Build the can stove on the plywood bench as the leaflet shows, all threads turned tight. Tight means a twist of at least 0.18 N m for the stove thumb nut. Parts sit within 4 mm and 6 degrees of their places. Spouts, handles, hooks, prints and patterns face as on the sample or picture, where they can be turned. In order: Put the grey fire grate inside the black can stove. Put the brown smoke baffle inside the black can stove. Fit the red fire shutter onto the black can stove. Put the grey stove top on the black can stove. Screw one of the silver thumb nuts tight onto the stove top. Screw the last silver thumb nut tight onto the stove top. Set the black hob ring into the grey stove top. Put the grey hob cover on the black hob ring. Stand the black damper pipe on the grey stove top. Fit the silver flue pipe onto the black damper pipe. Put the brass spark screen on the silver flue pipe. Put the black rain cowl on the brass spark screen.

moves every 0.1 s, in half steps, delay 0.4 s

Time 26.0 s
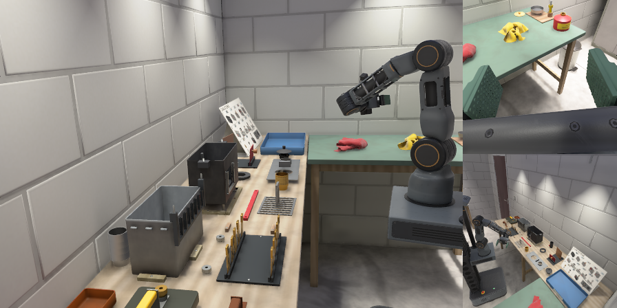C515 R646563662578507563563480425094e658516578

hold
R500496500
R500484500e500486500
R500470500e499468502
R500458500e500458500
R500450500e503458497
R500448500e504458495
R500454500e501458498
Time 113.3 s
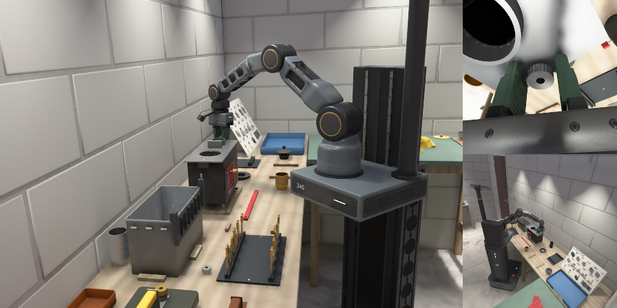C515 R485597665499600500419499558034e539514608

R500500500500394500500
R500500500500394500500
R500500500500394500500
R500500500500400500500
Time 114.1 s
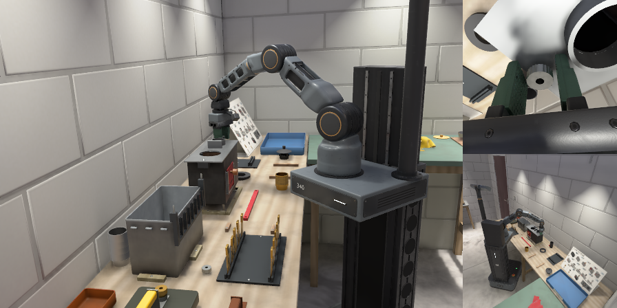C515 R485597665499600500441500419034e539514608

R500500500500466500500
R500500500500460500500
R500500500500436500500
R500500500500410500500
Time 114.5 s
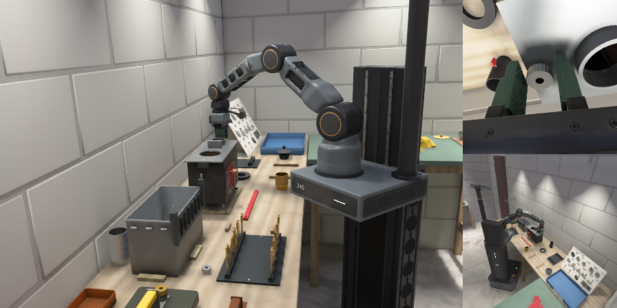C515 R485597665500600500475500403034e539514608

R500500500500398500500
R500500500500396500500
R500500500500396500500
R500500500500400500482
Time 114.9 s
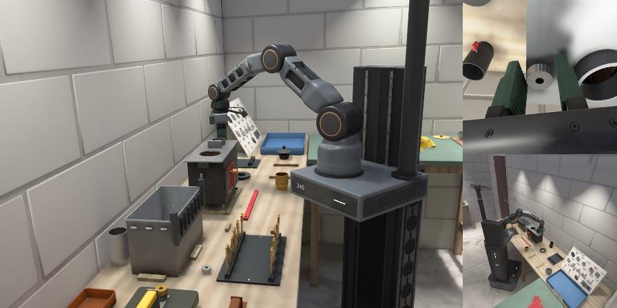C515 R485597665500600500516500401034e539514608

R500500500500422500500
R501500498499448502500
R501500498499474502500
R501500498500492500500
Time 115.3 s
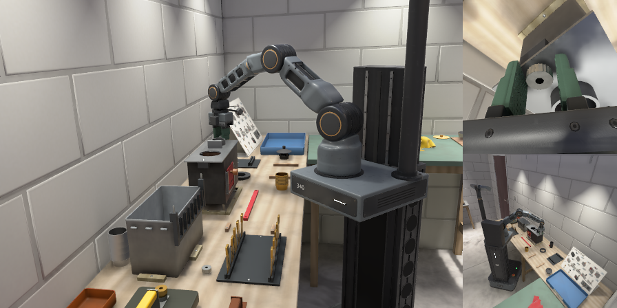C515 R485597665500600500580500439034e539514608

hold
hold
hold
hold
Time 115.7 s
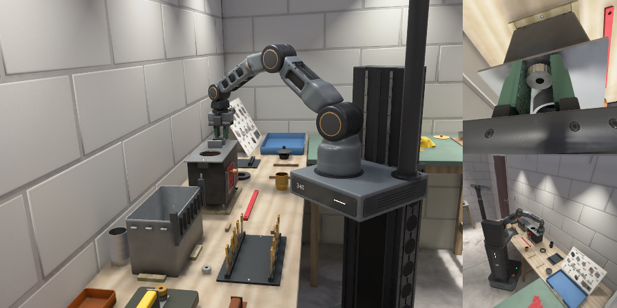C515 R485597665500600500595501469025e539514608

R500500500500516500500
R500500500500538500500
R500500500500568500500
R500500500500592500500
R501500498500602500500
R501500498500604500500
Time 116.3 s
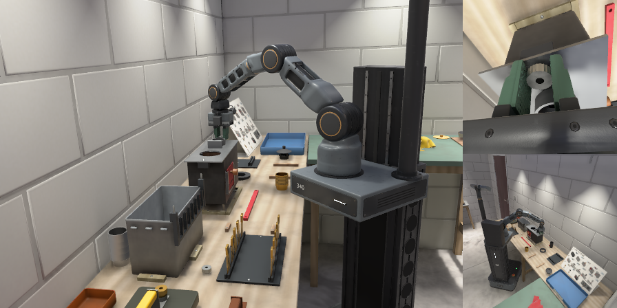C515 R485597665500600500592500461025e539514608

R501500498500606500500
R501500498500606500500
R501500498500604500500
R501500498500604500500
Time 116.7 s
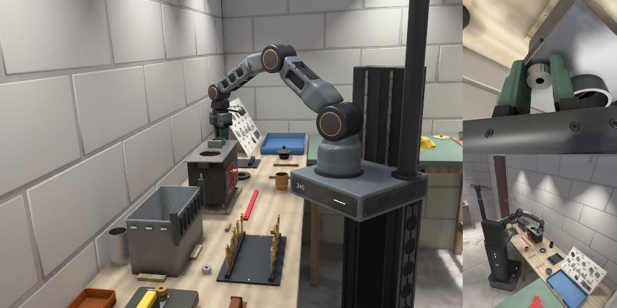C515 R485597665500600500549501413025e539514608

R501500498500606500500
R501500498500606500500
R501500498500604500500
R501500498498604499500
